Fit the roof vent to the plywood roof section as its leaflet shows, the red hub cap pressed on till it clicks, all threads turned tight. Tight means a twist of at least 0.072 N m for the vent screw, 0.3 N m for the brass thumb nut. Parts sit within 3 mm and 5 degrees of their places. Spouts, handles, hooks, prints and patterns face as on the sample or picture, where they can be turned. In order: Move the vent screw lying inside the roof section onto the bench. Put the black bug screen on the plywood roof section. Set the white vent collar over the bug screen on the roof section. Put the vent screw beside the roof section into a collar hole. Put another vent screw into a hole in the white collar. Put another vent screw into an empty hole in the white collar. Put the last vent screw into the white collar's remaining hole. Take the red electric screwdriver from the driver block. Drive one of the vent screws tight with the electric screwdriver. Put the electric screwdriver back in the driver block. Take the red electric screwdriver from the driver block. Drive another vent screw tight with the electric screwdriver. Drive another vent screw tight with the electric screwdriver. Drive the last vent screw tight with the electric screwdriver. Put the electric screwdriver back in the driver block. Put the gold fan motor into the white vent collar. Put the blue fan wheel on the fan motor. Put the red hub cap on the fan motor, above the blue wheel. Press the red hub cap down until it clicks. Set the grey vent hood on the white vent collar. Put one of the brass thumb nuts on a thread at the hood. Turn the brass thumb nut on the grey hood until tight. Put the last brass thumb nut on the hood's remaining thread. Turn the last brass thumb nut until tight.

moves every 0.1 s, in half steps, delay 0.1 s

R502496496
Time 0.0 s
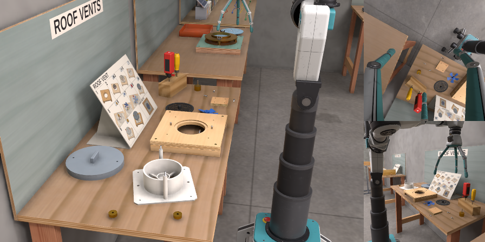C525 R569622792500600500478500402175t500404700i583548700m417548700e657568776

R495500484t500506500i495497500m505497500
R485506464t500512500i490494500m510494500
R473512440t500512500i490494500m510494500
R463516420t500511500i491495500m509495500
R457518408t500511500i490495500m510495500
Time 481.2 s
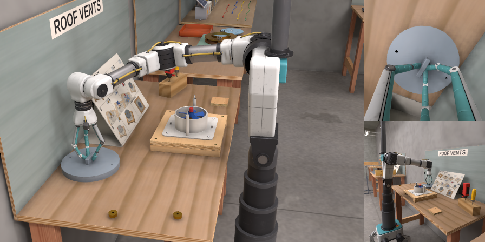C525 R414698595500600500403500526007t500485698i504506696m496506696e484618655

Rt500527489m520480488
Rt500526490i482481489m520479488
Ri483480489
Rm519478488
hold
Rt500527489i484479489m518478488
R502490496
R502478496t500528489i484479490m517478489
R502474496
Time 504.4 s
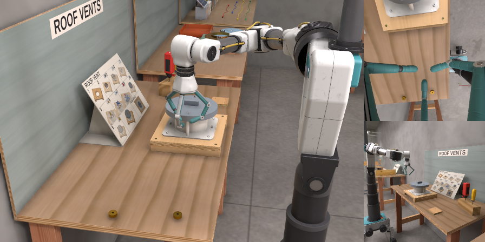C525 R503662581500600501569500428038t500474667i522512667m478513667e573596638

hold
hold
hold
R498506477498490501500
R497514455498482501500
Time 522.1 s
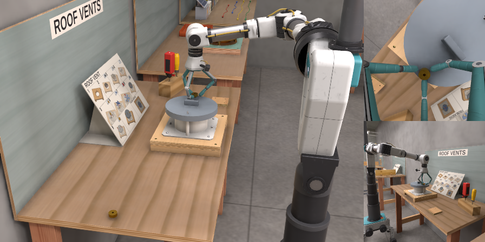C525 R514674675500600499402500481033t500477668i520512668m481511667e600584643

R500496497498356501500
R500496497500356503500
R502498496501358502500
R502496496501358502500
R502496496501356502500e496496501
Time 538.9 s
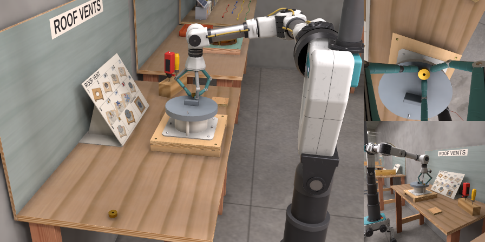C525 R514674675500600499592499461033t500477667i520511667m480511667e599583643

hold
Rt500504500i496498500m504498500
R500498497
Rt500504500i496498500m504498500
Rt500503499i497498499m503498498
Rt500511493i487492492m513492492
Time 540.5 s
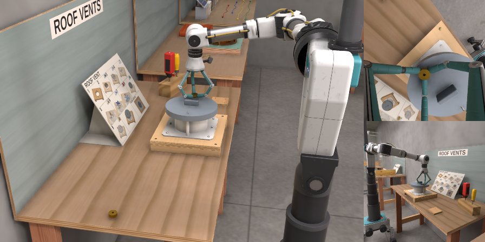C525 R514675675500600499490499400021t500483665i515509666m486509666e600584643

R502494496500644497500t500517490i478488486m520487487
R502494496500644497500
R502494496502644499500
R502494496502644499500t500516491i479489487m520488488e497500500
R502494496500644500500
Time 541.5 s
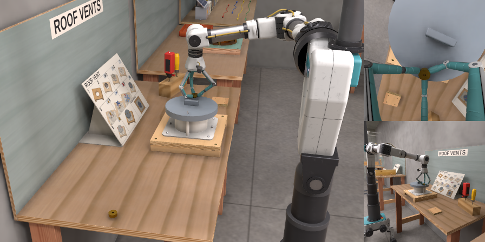C525 R514675675500600499414501550020t500483665i514509665m486508665e599585643

R500494497502644499500e493500500
R502494496500644500500
R502494496500644500500
R502494496500644500500
R502494496502644499500
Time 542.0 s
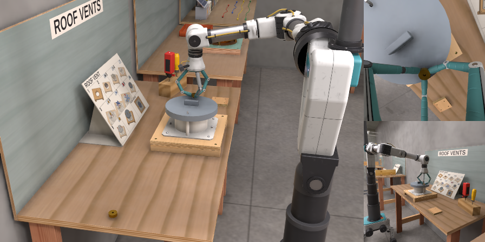C525 R514675675500600499496501600020t500483665i514509665m486508666e600584643

R500494497500644497500
R500494497499644498500
R500494497500644500500
R502494496502644499500e496496501
R502494496502620499500
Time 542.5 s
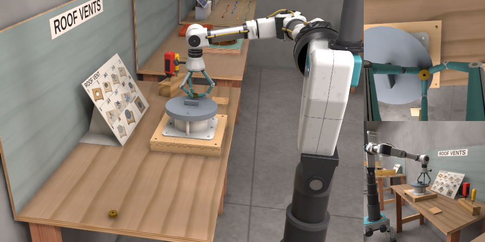C525 R514675675500600499582501557020t500483665i514509665m486508666e600585643

R500494497500578500500
R502494496500538500500
Rt500511495i484491491m515491492
Rt500510496i486492492m513492493
Rt500510495
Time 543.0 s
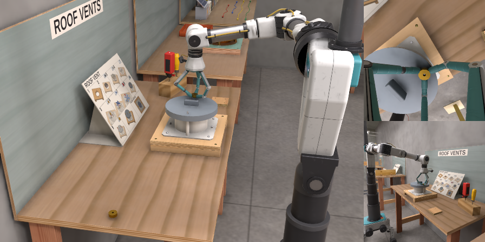C525 R514675675500600499596500527021t500483665i514509666m486508666e599584643

R500494497500492500500t500508496i489494494m510494495
R500494497500456500500t500503498i496498498m504498498
R500494497501412502500t500500499i500500501m501500500
R502496496501380502500t500499500i501500500m500501500
R502496496501364502500t500498500i501500500m500501500
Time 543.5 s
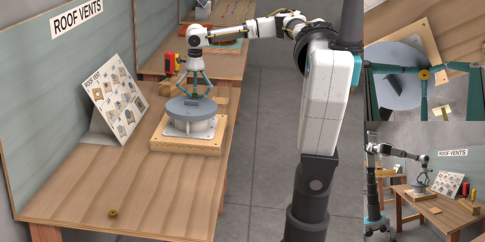C525 R514675675500600499580500560024t500481666i516510667m484509667e600584643

R502496496500358500500t500498500i502500499m499501499
R500498497500356500500t500497500i502500499m499501499
R500498497498356501500t500499500m498501499
R503496498498356501500m499501500
R503496498498358501500
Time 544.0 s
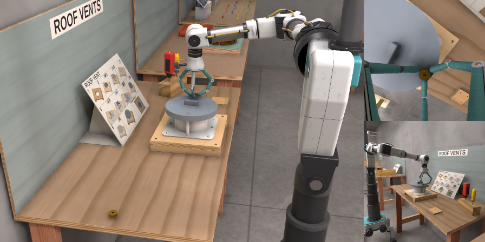C525 R514675675500600499494501600029t500479666i518511666m482511666e599584643

R503496498501358502500t500499501i501501501m499501501
R502498496501356502500
R502496496501356502500t500498501i502501501e496498501
R500496497500356500500
R500496497500356500500m499500500
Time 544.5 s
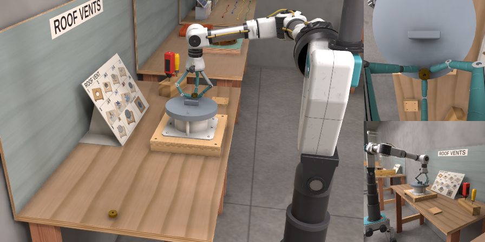C525 R514674675500600499413500549033t500477667i520512667m481512667e600584643

R500498497500356500500
R503498498498356501500
R503496498500356503500
R503496498500356503500
R502496496501356502500
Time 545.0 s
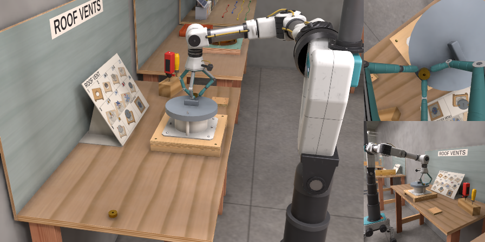C525 R514675675500600499408500462033t500477667i520512667m480512667e599584643

R502496496501356502500
R500496497500356500500e494500499
R500496497500358500500
R500496497501358502500
R502498496501356502500
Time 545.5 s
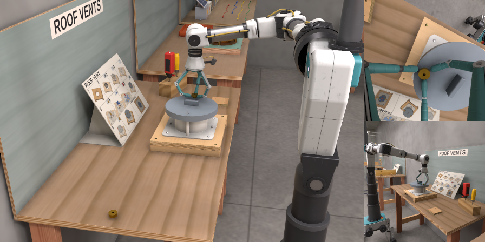C525 R514675675500600499492499400033t500477667i520512667m480512667e599584643

R503498498500356503500
R503496498500356500500
R500496497500356500500
R500498497501364502500
R502498496501400502500
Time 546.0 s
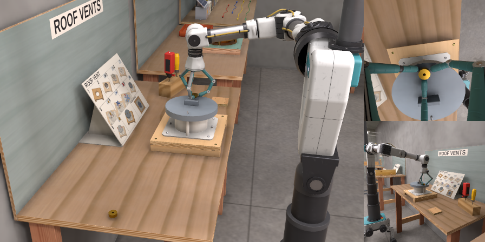C525 R514675675500600499573499432033t500477667i520512667m480512667e599584643

hold
hold
R500496497
R500496497500498500500
hold
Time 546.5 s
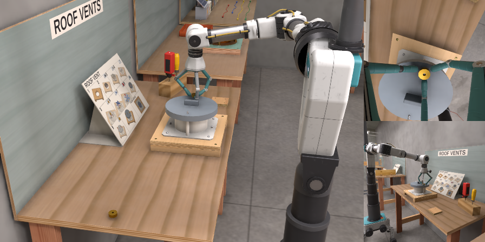C525 R514675675500600500592500460033t500477667i520512667m480512667e600584643

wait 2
Rt500504500i496498500m504498500
hold
Rt500504500i496498500m504498500
R503498498t500502499i497498499m503498499
Rt500511494i487492493m513492493
Rt500518488i479488486m521488486
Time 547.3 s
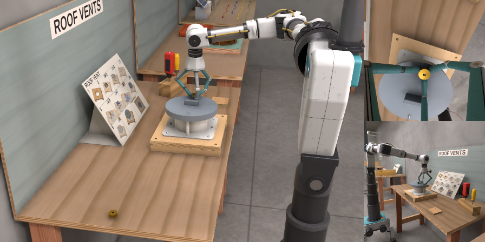C525 R514675675500600499592500460025t500481667i516510667m484509667e600585643

R502496496500524500500t500518489i479488486m521488486
R502496496500566500500t500516491i482489489m518490489e496496501
R502494496500606500500t500514492i483490490m517490490
R502494496500630500500t500513493i484491491m516490491
R503494498500640500500t500512493m515491491
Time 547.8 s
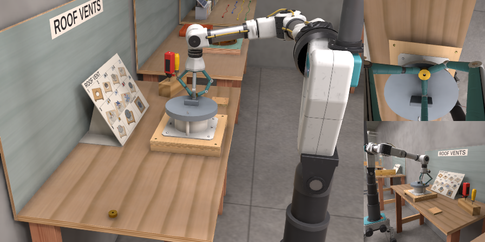C525 R514675675500600499577499437021t500483665i515508666m486509666e599584643

R503494498500642500500i484492491
R502494496502644499500t500513493
R502494496500644497500t500515492i481490489m518489489
R502494496500644497500t500517490i479488487m520488487
R502494496500644500500i479488486m521487486
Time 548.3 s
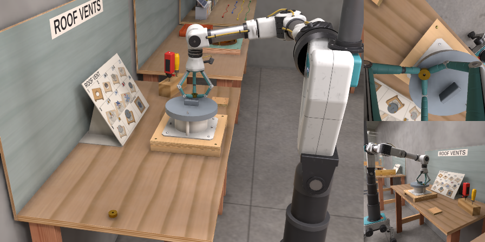C525 R514675675500600499480499402021t500483665i515508666m486508666e599584643

R502494496500644500500
R502494496500644500500i479488487m520488487
R502494496502644499500e491498502
R502494496502642499500
R502494496502642499500
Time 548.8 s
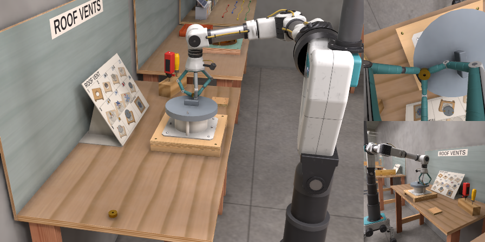C525 R514675675500600499411500455020t500483665i514508666m486508665e600584643

R502494496500644500500t500516491i480489487
R502494496500644500500
R502494496500644500500
R502494496499644498500
R502494496499644498500
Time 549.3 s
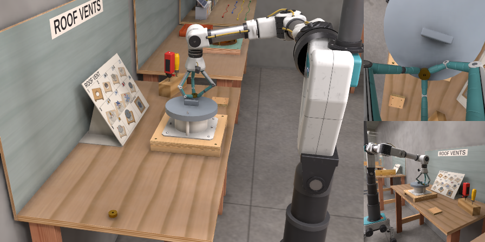C525 R514675675500600499419500558020t500483665i515509666m486509665e600584643

R502494496500644497500
R502494496502644499500
R502494496502644499500t500515492i480489488m519488488
R502494496502644499500t500513493i482490490m517489490e497500500
R502494496500644500500t500509496i486493493m513492493
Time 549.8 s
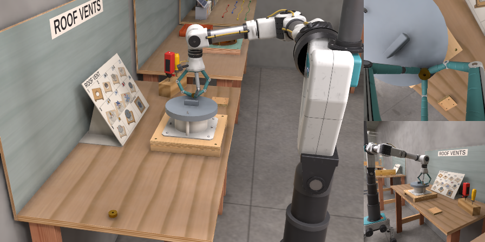C525 R514675675500600499495501600020t500483665i515508666m486509666e600585643

R500494497500644500500
R502494496500644500500t500510495m513492492
R502494496502644499500
R500494497502620499500
R500494497502578499500
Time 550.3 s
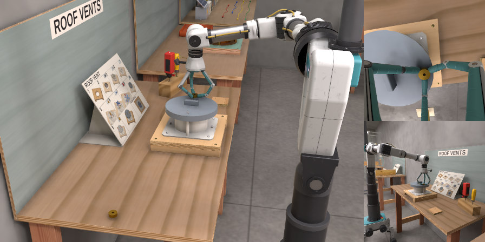C525 R514675675500600499587500550021t500483666i516507666m486509666e600585643

R500494497500538500500t500512494i483494491m513489491
Rt500513492i481494489m514487489
R502496496500498500500t500514492i480494488m515486488
Rm515485488
Ri480494489
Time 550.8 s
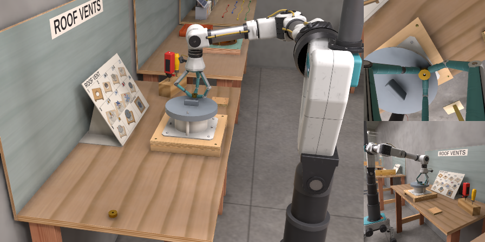C525 R514675675500600499596500528021t500483665i516507666m487511666e600585643

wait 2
Rt500510495i484495492m512489492
Rt500504498i494498498m504496498
Rt500499500i500500501m500500501
Rt500499500i501500500m499500500
Rt500498499i501501499m499500499
Rt500498499i501501499m498500499
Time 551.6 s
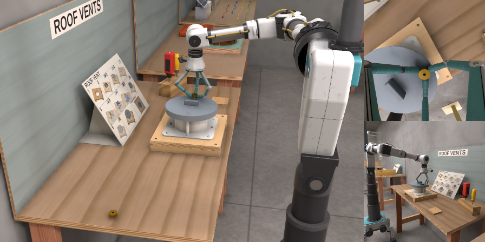C525 R514675675500600499595500530025t500481666i518507667m485511667e600585643

Rt500497500i501502500m498501500
Rt500499500m498501500
hold
Rt500500501i501501500m498500500
Rt500499502i501502501m497500501
Rt500498502
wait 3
R502496499503492500500
R502496499503454500500
